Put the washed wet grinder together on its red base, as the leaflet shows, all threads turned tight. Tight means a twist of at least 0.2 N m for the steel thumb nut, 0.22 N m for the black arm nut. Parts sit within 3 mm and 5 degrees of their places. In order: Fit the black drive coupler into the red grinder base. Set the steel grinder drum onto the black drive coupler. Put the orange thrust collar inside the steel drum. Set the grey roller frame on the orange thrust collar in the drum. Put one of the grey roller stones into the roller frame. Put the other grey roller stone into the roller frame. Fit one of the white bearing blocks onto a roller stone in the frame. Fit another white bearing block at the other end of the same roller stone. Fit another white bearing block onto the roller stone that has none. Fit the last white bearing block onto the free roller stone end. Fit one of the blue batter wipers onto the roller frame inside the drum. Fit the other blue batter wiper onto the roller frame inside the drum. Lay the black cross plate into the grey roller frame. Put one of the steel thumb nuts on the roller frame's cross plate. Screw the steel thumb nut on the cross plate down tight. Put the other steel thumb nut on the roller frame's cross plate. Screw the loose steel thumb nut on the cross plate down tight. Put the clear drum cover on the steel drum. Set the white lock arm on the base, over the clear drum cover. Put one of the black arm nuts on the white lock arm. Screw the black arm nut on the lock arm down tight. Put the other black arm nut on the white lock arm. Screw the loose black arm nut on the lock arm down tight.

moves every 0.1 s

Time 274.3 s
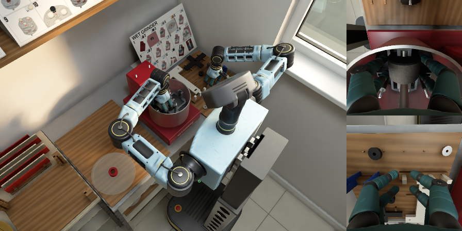C558 R553805494500600500431500428022t519481632i519519631m481519631r481481631e622726470 L483782438500600499428500570062t519539631i519461631m481461631r481539631e450726368

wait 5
L501498498
hold
hold
L500504498
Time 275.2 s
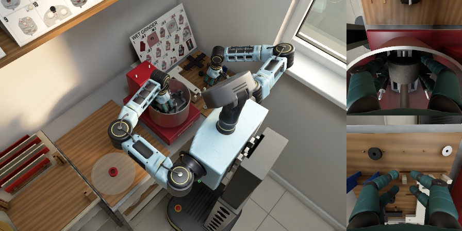C558 R553805494500600500431500428022t519481632i519519631m481519631r481481631e622726470 L483783438500600500428500570062t519539631i519461631m481461631r481539631e450726368

L500509498
L500514498
L500515498
L500515498
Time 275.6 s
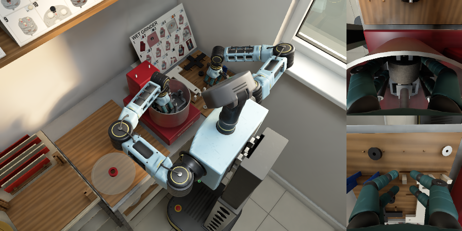C558 R553805494500600500431500428022t519481632i519519631m481519631r481481631e622726470 L483787438500600500428500570062t519539631i519461631m481461631r481539631e450728368

L501513498
L501508498
hold
hold
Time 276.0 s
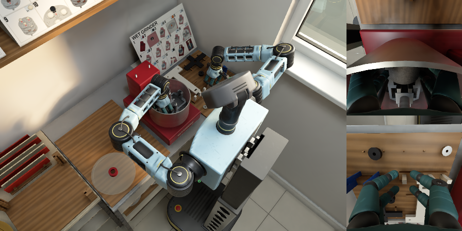C558 R553805494500600500431500428022t519481632i519519631m481519631r481481631e622726470 L483791438500600500428500570062t519539631i519461631m481461631r481539631e450730368

hold
L500502498t500492500i500513499m500514499r500488499
Lt500497500i500504500m500505500r500496500
Lt500501500i500499500m500499500r500501500
Lt500503500i500497500m500497500r500503500
Lt500504500i500495500m500495500r500504500
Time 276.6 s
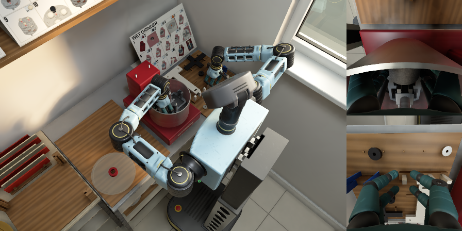C558 R553805494500600500431500428022t519481632i519519631m481519631r481481631e622726470 L483791437500600500428500570067t519542631i519458631m481459631r481542631e450730368

hold
Lt500502500i500498500m500498500
Lm500499500
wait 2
L500486499
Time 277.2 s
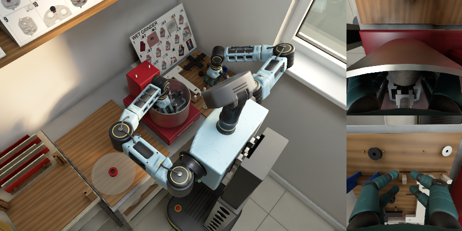C558 R553805494500600500431500428022t519481632i519519631m481519631r481481631e622726470 L483791437500600500428500570072t519544631i519456631m481456631r481544631e450730368

L500472499
L500458499
L501452498
L500446498
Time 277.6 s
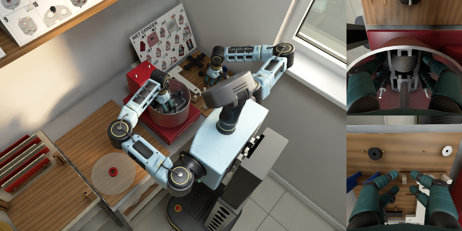C558 R553805494500600500431500428022t519481632i519519631m481519631r481481631e622726470 L483780437500600501428500570072t519544631i519456631m481456631r481544631e449725368

L499444498499503500500
L496452495499513500500
L492465491500524500500t499501500i500499500r500501500
L488481487500534500500
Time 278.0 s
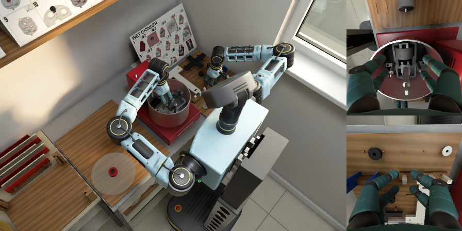C558 R553805494500600500431500428022t519481632i519519631m481519631r481481631e622726470 L482763436500600500437500578072t519544631i519456631m481456631r481544631e449718367

L485492485500539500500t500501500
L484498485500542500500
L484500485500542500500m500499500r500501500
L484500485500543501500
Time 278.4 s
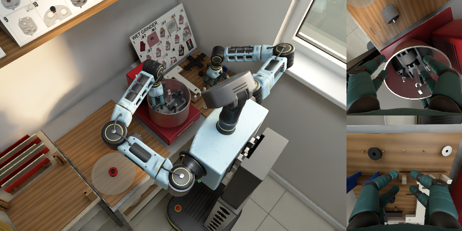C558 R553805494500600500431500428022t519481632i519519631m481519631r481481631e622726470 L476761432501600500480500598074t519545631i519455631m481456631r481545631e446718362

L485499485500542501500
L485499485500542501500
L484499485500542500500t500501500i500499500m500499500
L484500485500543500500
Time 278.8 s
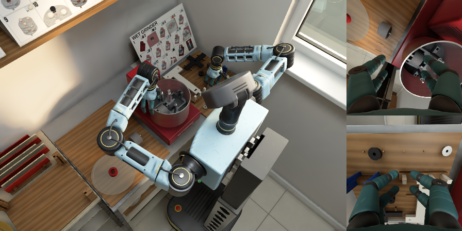C558 R553805494500600500431500428022t519481632i519519631m481519631r481481631e622726470 L471761427500600501530499595074t519545631i519455631m481455631r481545631e443719357

L484500485499543500500
L485500485500542500500
L485499485500542500500r500501500
L485500485500542500500
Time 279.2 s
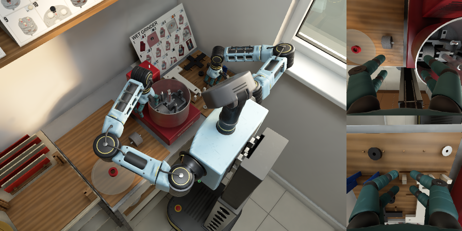C558 R553805494500600500431500428022t519481632i519519631m481519631r481481631e622726470 L466761423500600500572499569075t519546631i519455631m481454631r481545631e440721352

L485501485500543501500
L484504485500542501500
L484507485500542500500t500501500i500499500m500499500
L484512485500542500500
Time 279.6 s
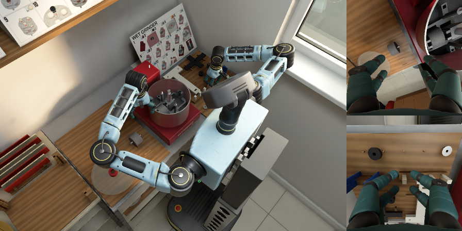C558 R553805494500600500431500428022t519481632i519519631m481519631r481481631e622726470 L460763418500600501597500525075t519546631i519454631m481454631r481546631e438722346

L484517485500542500500
L485526485500542500500
L485534486500541501500
L485541486500541501500
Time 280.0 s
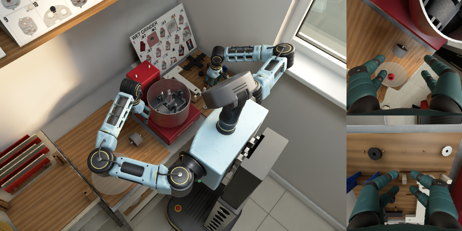C558 R553805494500600500431500428022t519481632i519519631m481519631r481481631e622726470 L455771414500600501597500476077t519547631i519454631m481454631r481546631e436727340

L485546486500540501500
L487550487499535500500
L490551490500528500500
L494549493500518500500
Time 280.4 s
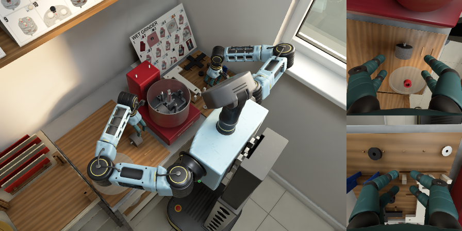C558 R553805494500600500431500428022t519481632i519519631m481519631r481481631e622726470 L450787410500600500578500438077t519547631i519454631m481454631r481546631e436734335

L497544495500510500500
L499538497
L500532498
L500521498
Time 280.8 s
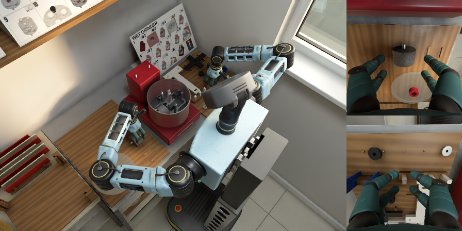C558 R553805494500600500431500428022t519481632i519519631m481519631r481481631e622726470 L449801409500600499573499431077t519547631i519454631m481454631r481546631e436739334

hold
L500502499
hold
hold
hold
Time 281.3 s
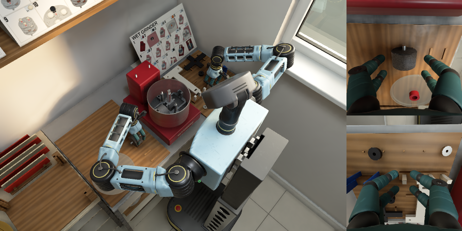C558 R553805494500600500431500428022t519481632i519519631m481519631r481481631e622726470 L449804409500600500573500431077t519547631i519454631m481454631r481546631e437741334

L501507499
L501514499t500499500r500499500
L501519499501501500500t500495500i500506500m500506500r500493500
L500520498t500499500i500499500m500500499r500499500
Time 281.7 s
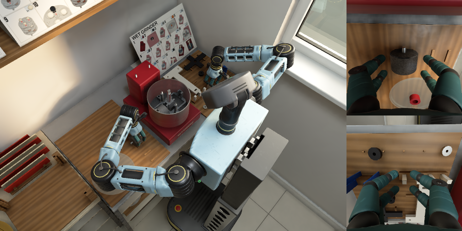C558 R553805494500600500431500428022t519481632i519519631m481519631r481481631e622726470 L450809409500600500572500431072t519544631i519456631m481456631r481543631e437742334

L500518498i500500499m500501500
L500516498t500501500i500499500m500499500
L501511499
hold
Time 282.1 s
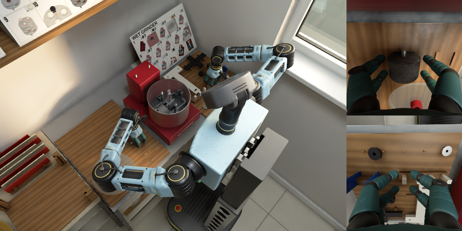C558 R553805494500600500431500428022t519481632i519519631m481519631r481481631e622726470 L450814409500600500572500431074t519545631i519455631m481455631r481544631e437745334

hold
Lt500495500i500504500m500505500r500495500
hold
Lt500495500i500504500m500505500
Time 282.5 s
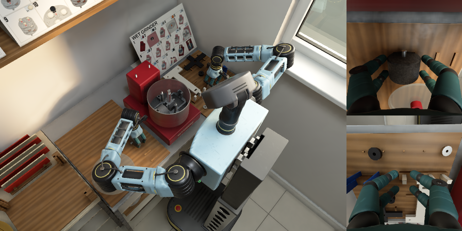C558 R553805494500600500431500428022t519481632i519519631m481519631r481481631e622726470 L450814409500600500572500431067t519541631i519458631m481458631r481541631e438745334

Lt500496500i500504500m500505500r500495500
Lt500499500i500504500m500499500
Lt500496500i500505500m500505500r500495500
Lt500488499i500518498m500519498r500482498
Lt500479496i500531493m500533493r500469493
Lt500478496i500534492m500534492r500467492
Lt500481497i500529494m500530494r500471494
Lt500485498i500524496m500525496r500476496
Lt500488498i500520497m500521497r500480497
Lt500489499i500518498m500519498r500483498
Lt500490499i500516498m500517498r500484498
Lm500516498r500485498
L500493498t500490499i500515498
L500480499m500517498
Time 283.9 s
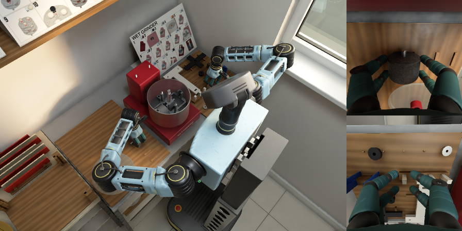C558 R553805494501600500431500428022t519481632i519519631m481519631r481481631e622726470 L450813409500600500572500431062t519538631i519460631m481460631r481538631e437745334

L500465499i500516498
L501453500
L504444501
L506439503
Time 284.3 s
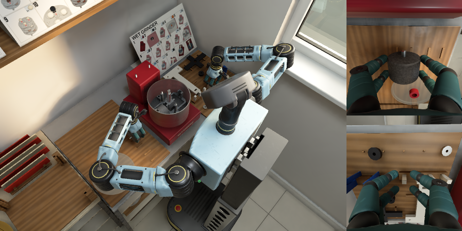C558 R553805494500600500431500428022t519481632i519519631m481519631r481481631e622726470 L450801409500600501572500431062t519538631i519460631m481460631r481538631e436739334

L509434507e498471512
L513430511
L517427514
L519425515
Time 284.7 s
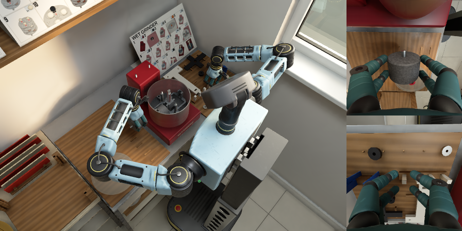C558 R553805494501600500431500428022t519481632i519519631m481519631r481481631e622726470 L454775414500600501572501431062t519538631i519460631m481460631r481538631e436730338

L520425516e508465529
L521425517e512454528
L527432522e518447531
L535442529e524452537
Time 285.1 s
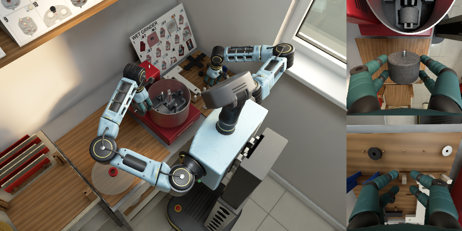C558 R553805494501600500431500428022t519481632i519519631m481519631r481481631e622726470 L462751420500600500572500431062t519538631i519460631m481460631r481538631e439715347

L545459538e530465546
L552477545e535480552
L556490549e540489553
L557497550e546494553
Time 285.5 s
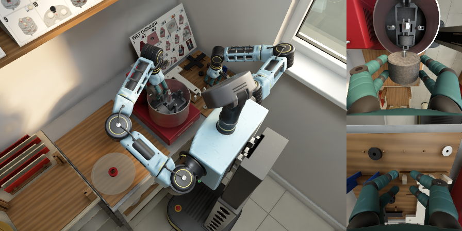C558 R553805495501600500431500428022t519481632i519519631m481519631r481481631e622726470 L479743436500600499572499431062t519538631i519460631m481460631r481538631e451706364

L557500550e552496551
L557502549
L550514543
L538534532
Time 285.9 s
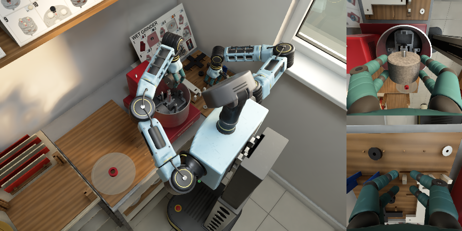C558 R553805495501600500431500428022t519481632i519519631m481519631r481481631e622726470 L498745453500600499572499431062t519538631i519460631m481460631r481538631e469705381

L523551519
L510557507
R499499498 L502554501
L499547498
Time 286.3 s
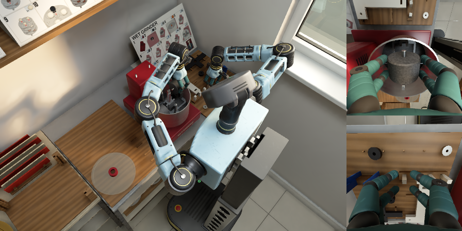C558 R553805494501600500431500428022t519481632i519519631m481519631r481481631e622726470 L501764457500600500572500431062t519538631i519460631m481460631r481538631e473713385

L500541498
L501535498
L501525498e498519501
L500513498e499511500
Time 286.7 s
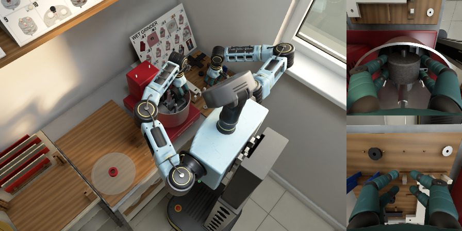C558 R553805495500600500431500428022t519481632i519519631m481519631r481481631e622726470 L502776457500600500572500431062t519538631i519460631m481460631r481538631e471720386

hold
hold
hold
L500502498
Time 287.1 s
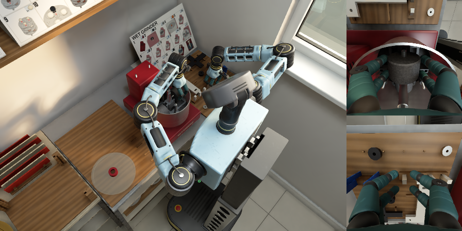C558 R553805494500600500431500428022t519481632i519519631m481519631r481481631e622726470 L502777457500600501572500431062t519538631i519460631m481460631r481538631e471721386

L500506498
L500508498
L500508498
L500506498
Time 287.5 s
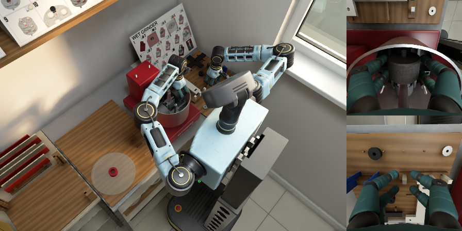C558 R553805495500600500431500428022t519481632i519519631m481519631r481481631e622726470 L501780457500600500572500431062t519538631i519460631m481460631r481538631e471722386

L500505498500501500500
L500505498
L500504498
L500503498
